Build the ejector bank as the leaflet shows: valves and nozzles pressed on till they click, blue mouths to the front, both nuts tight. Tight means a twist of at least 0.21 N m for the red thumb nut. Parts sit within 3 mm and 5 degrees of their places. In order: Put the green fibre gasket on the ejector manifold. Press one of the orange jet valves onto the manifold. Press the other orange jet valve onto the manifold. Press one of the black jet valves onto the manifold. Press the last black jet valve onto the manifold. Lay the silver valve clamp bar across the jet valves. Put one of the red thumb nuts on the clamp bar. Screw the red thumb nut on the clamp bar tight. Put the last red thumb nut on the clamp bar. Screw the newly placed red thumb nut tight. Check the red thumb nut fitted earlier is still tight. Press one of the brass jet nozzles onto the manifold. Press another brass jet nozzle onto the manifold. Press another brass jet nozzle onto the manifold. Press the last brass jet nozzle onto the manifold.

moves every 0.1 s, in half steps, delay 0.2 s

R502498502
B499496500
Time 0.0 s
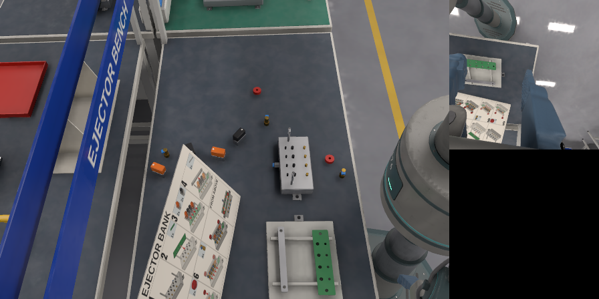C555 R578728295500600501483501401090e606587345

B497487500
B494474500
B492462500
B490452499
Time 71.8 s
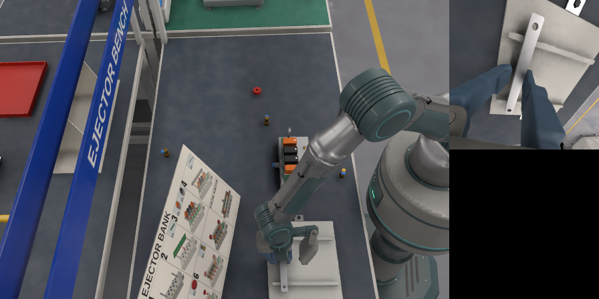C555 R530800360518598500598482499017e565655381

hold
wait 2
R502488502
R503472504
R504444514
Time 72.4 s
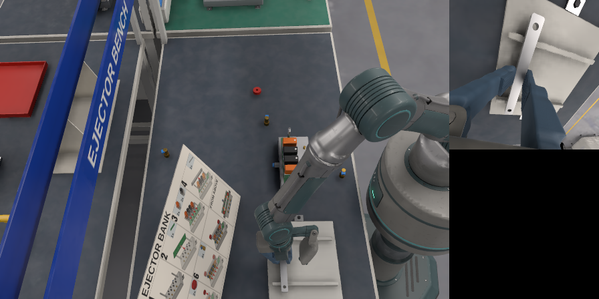C555 R530799360518598500598482499017e565655381

R507418531
R511402559
R517402586
R518418605
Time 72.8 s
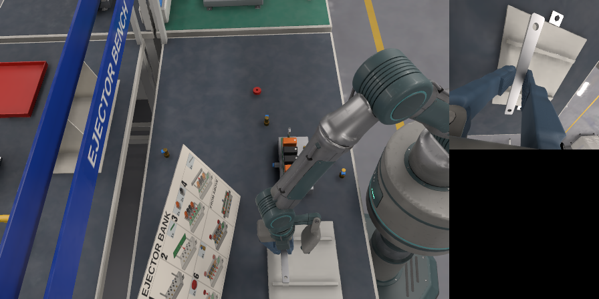C555 R531784367517599499599483499017e574644388

R519440612
R519466614
R520486614
R518498615
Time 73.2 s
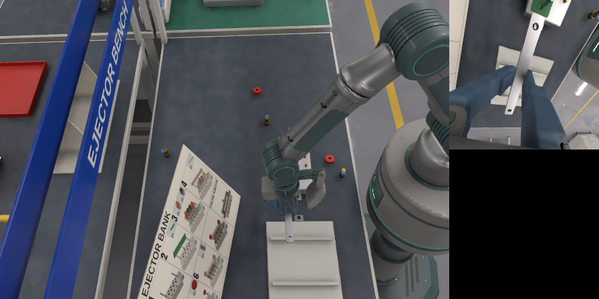C555 R535771390517598499598483499017e584634403

R518500615
R520498614
R520498614
R519500606
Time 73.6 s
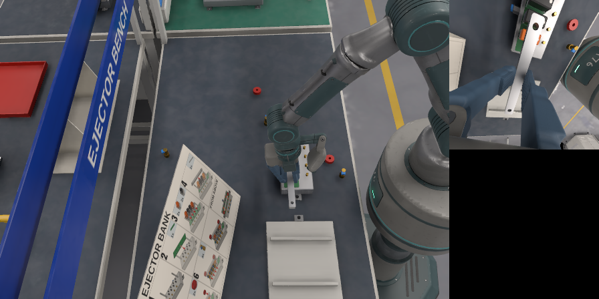C555 R539770414517598498598483499017e586632414

R515500595
R512500573
R510504551
R505518530
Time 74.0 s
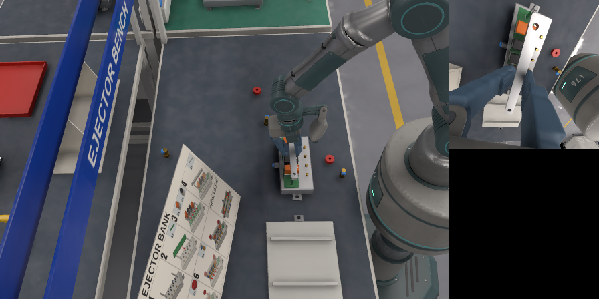C555 R542771434518598498598482499017e588632423

R502530512
R500526502
R502516500
R504506499
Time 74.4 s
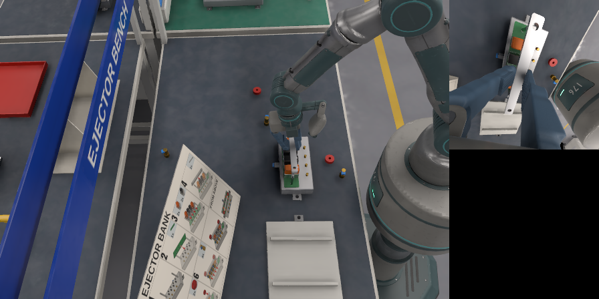C555 R542776438518598499598482499017e584634426

hold
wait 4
R500498498
hold
R502498498
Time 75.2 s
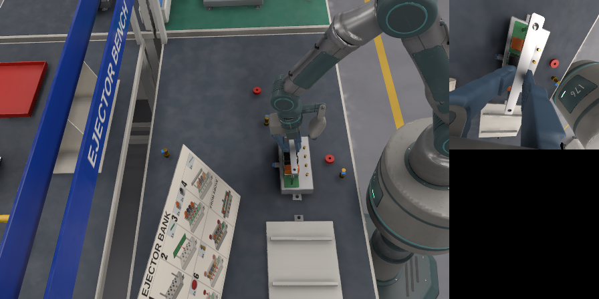C555 R542777438518598499598482499017e583635426

hold
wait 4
R500498500
R500500500
R500502500
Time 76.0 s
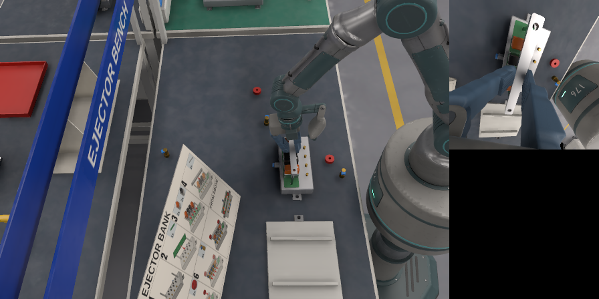C555 R542777438518598499598482499017e583635426

R500504500
R502506500
R502506500
R504510499
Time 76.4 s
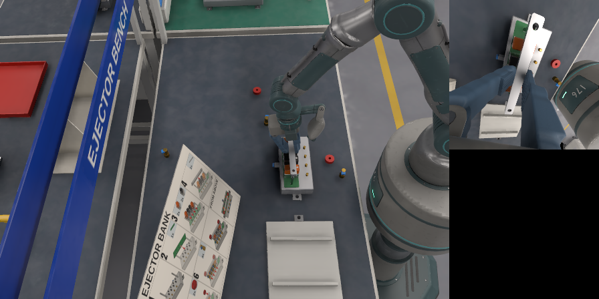C555 R542778438518598499598482499017e582635426

R502514500
R502514500
R502512500
R502508498
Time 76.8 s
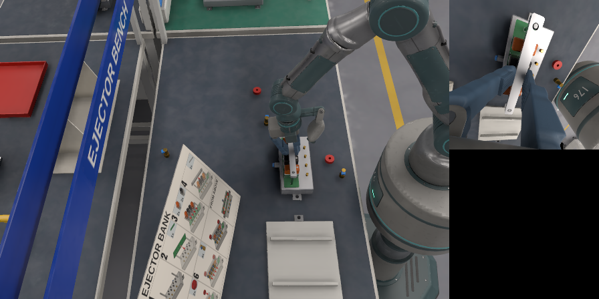C555 R542782438518598499598482499017e580637427

R502504498
hold
hold
R502498500
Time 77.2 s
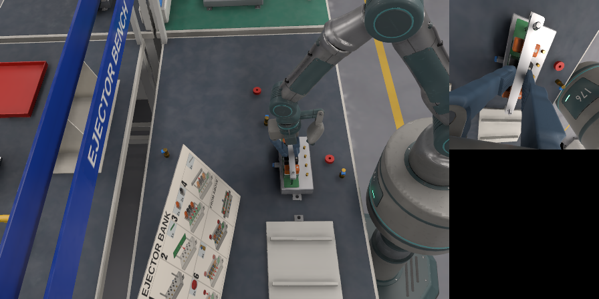C555 R542783438518598499598482499017e578638427

hold
hold
hold
R502498500500500500510
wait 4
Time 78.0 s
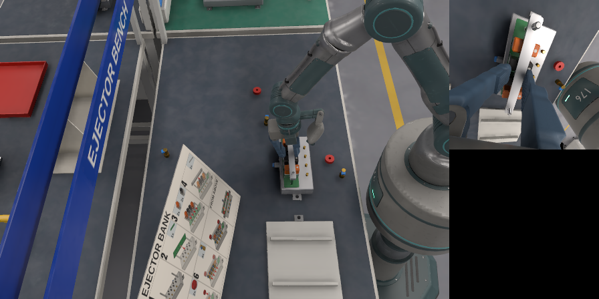C555 R542783438518598499598482499027e578638427

hold
R504486499
R504472501500500502515
R500448512
R496434529500500502500
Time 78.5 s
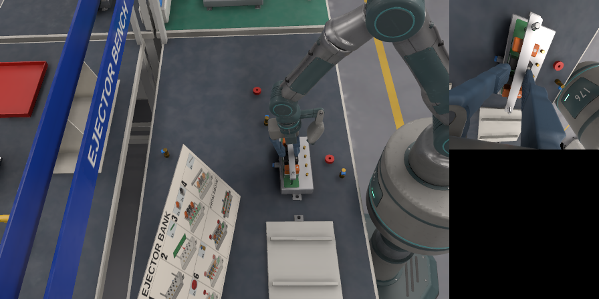C555 R542781438517599499599483499027e581636427

R487450561501500504500
R479478590501500506500
R472506609501500506500
R472522616501500506500
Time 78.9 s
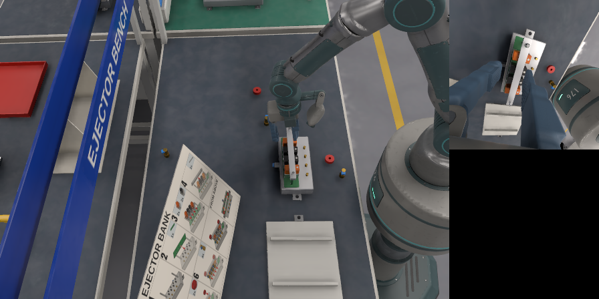C555 R539771451514599500599486499042e587633431

R472530618501500506500
R471532618503500506500
R472532618503500506500
R472530617503500508500
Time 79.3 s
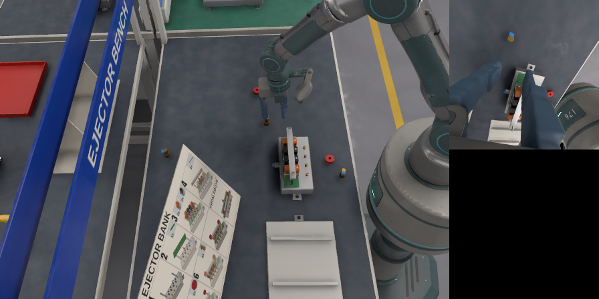C555 R532777476510599499599490499042e581642445

R471530617503500508500
R471532615503500508500
R472532608503500508500
R476530596503500508500
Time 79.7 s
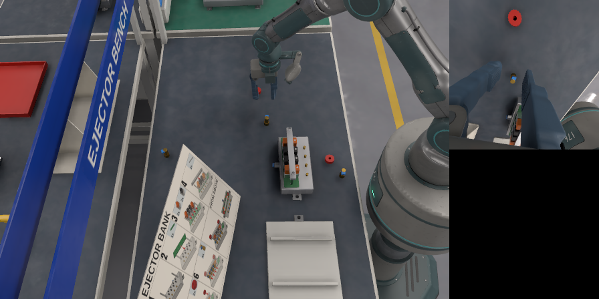C555 R526784502506600498600494498042e576653461

R482530573504500506500
R486528551504500506500
R491522524
R498516508502500504500
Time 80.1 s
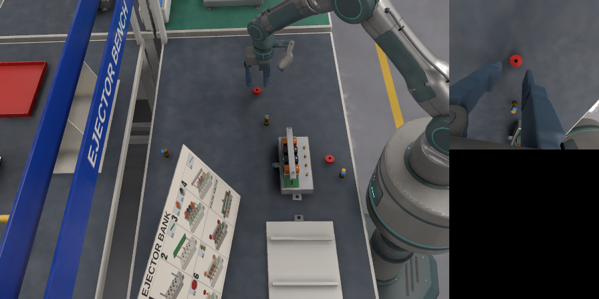C555 R521791519502600499600498498042e574664470

R500508500
R500502500
R500500498
hold
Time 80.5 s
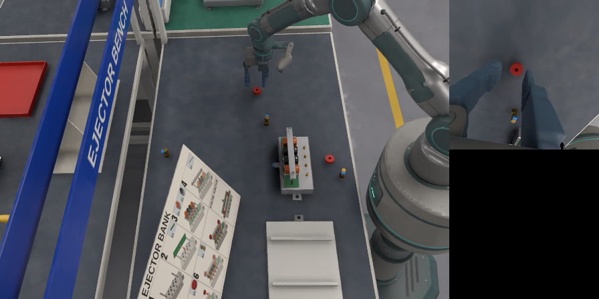C555 R521794521500600500600500498042e574666472

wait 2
R502496498
hold
R502496496
R502496496
hold
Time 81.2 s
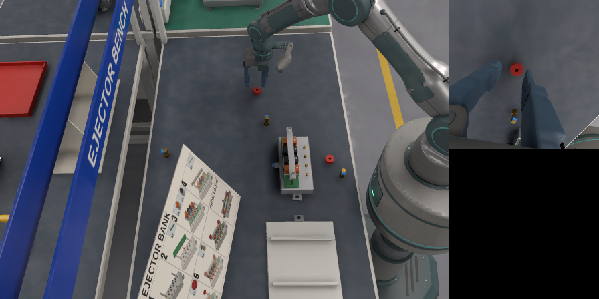C555 R521794521500600500600500498042e574666472

R502496498
hold
R502498498
R502504496500498500500
R504512496
R504522496
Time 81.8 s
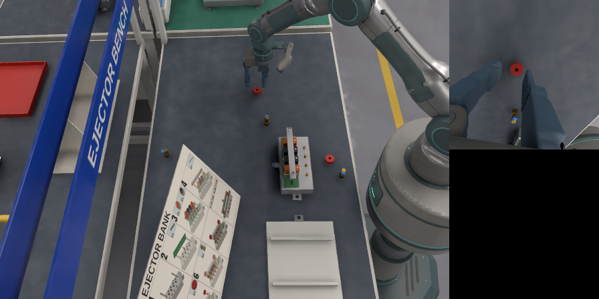C555 R521794520500600500600500499042e573666472

R502530496
R500530496
R500524498
R500516498
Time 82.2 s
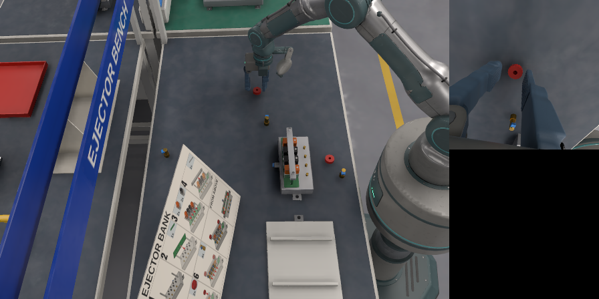C555 R521801520500600500600500499042e572670473

R500508498
R500502498
R500500498
hold
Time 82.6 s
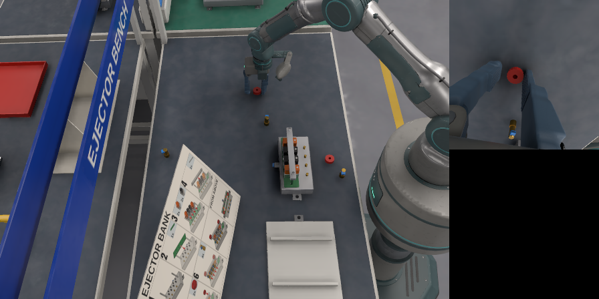C555 R520804520500600500600500499042e571672474

hold
R502498498500500500476
hold
hold
hold
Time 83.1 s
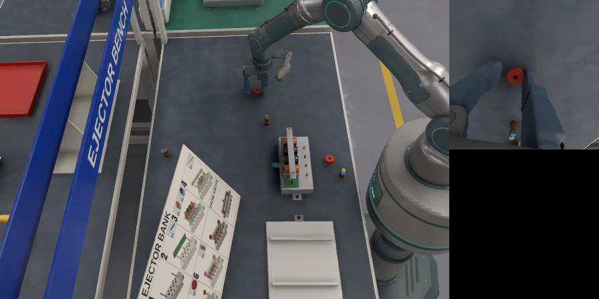C555 R520804520500600500600500499037e571672474

hold
hold
R502486498
R502472496
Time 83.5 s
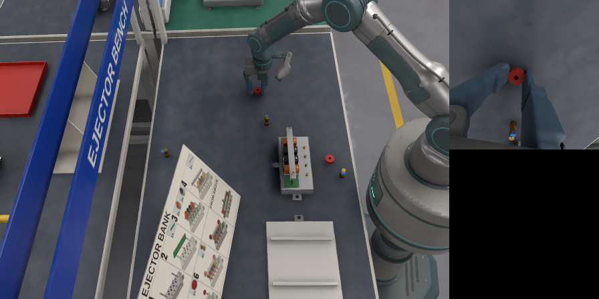C555 R520804520500600500600500499028e571672474

R506444486500496500500
R512418470500494500500
R522402444500492500500
R531398420498488500500
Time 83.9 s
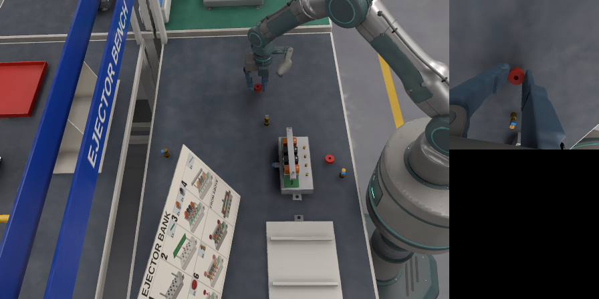C555 R521793517500600500600500502028e574664470

R537402405498486498500
R540414398498486498500
R541442395498486498500
R540468394498486498500
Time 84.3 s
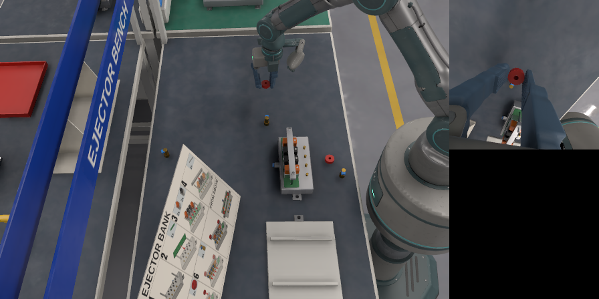C555 R529773498499600501599501511028e584643455

R539488394498486500500
R539496397498486500500
R539498404498488500500
R536498412498488500500
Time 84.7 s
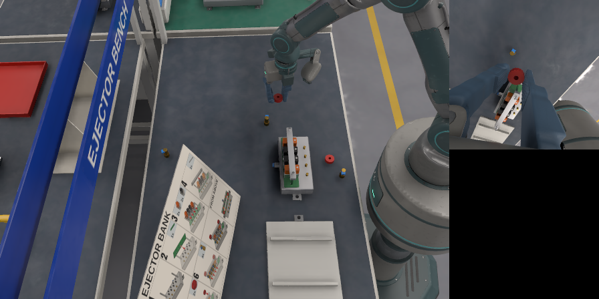C555 R537769476499600500598500521028e592634442

R527498430498488500500
R519502453498488499500
R510518474498492499500
R504530489498496499500
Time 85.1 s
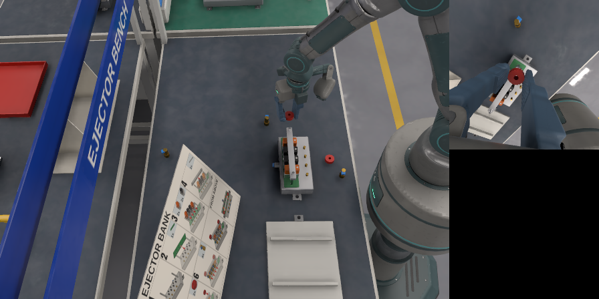C555 R543769461500600500595500530028e595630434

R503528497
R503516499
hold
R503500499
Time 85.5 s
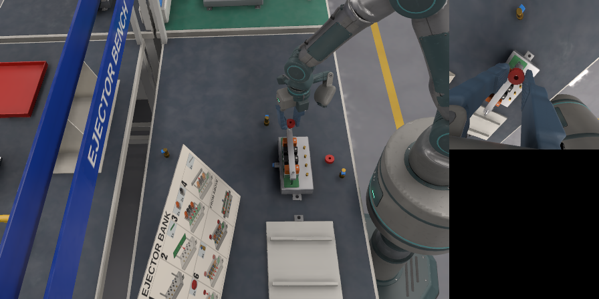C555 R543775460500600499595500532028e592632436

hold
hold
hold
hold
hold
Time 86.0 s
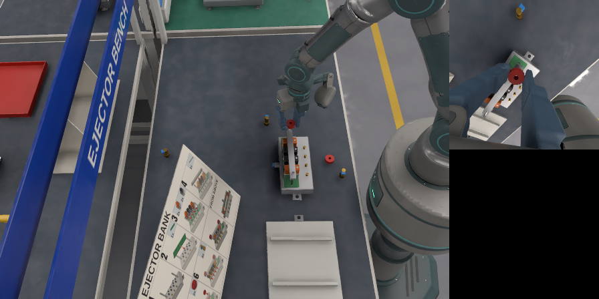C555 R543775460500600499595500532028e591632436

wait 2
R499498496
R499498496503500499500
R499502496
R501506496
R503506499
R503504499
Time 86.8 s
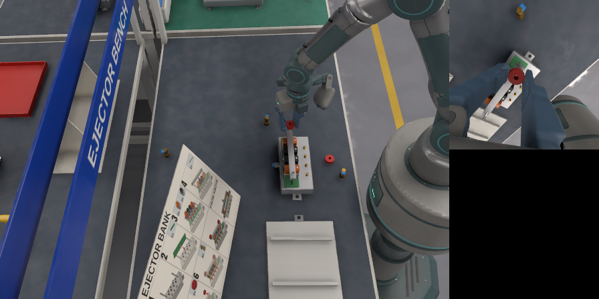C555 R543776459501600500595499532028e590633436

R503504499
R503506499
R501508498
R501508498
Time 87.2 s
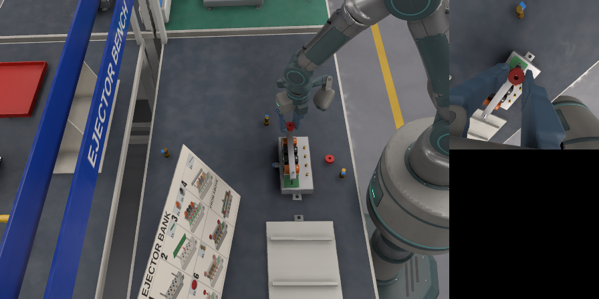C555 R543778459500600500595500532028e589633436

R501504498
R501502498
R501500498
hold
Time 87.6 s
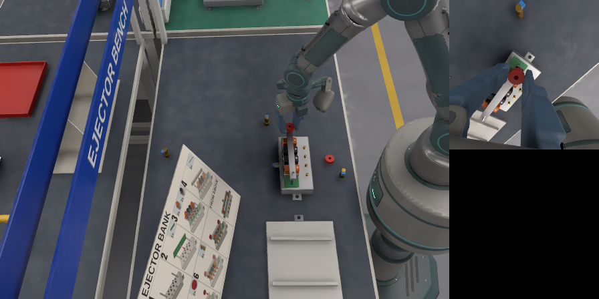C555 R543779460501600500595499532028e588634437

hold
R501502492499548502500
R502502486501594503500
R499502484502610502500
R497502484498610502500
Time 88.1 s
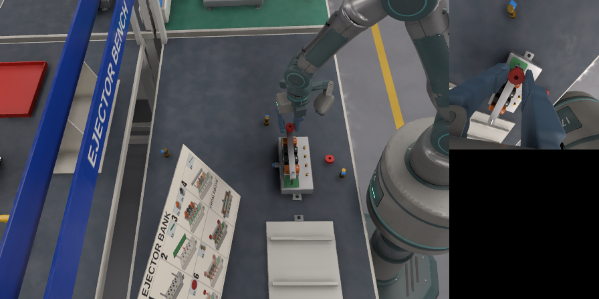C555 R543779458501600501600500498028e588634436

R494502485499612502500
R491502486499612503500
R489502489500612503500
R488502493500612503500
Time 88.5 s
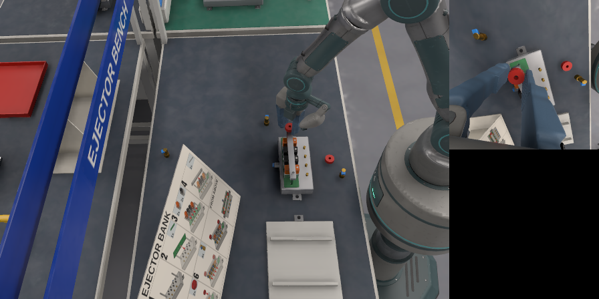C555 R542779456501600501565500424028e588634435

R487502495500610504500
R486502498499610504500
R488502501500612502500
R488502504500612502500
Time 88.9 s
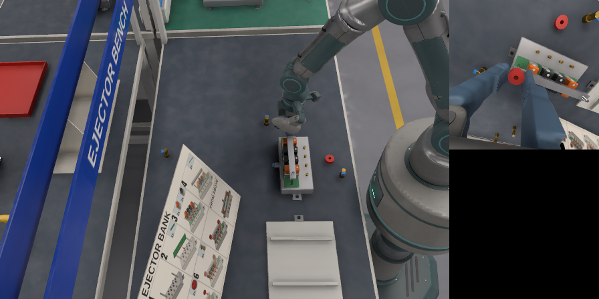C555 R539779455501600500487500401028e586634435

R489502506501612502500
R491502508501612502500
R494502511501612501500
R497502512502612501500
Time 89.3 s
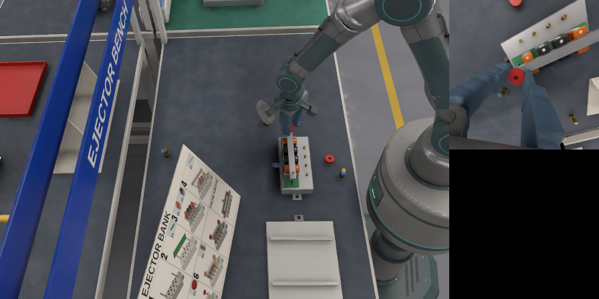C555 R537779456501600500417500444028e585635435

R499502513502612501500
R502502513502612500500
R506502512502612500500
R509502510500612502500
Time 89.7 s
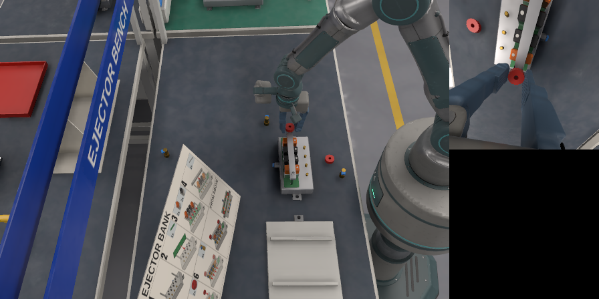C555 R536779459500600500403500524028e585636437

R511502508500612500500
R513502507502612499500
R515502504501612498500
R515502501500606500500
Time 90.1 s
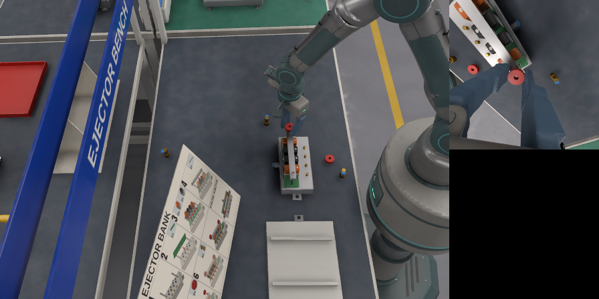C555 R538779462500600500453500588028e586636438

R513502499500580500500
R508502497500550498513
R506502498500524498500
hold
